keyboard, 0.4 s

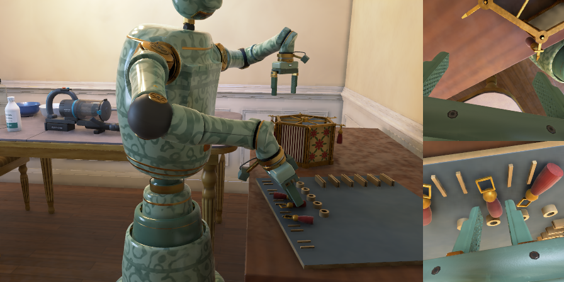R 222 396 938, 51 85 15, -23 -3 97, 31. L 298 194 1563, 1 100 -1, -77 0 -64, 110. Base. Camera 435, 0 25 97, 100 -1 0

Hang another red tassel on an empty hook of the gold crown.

R> d5 f8 w2
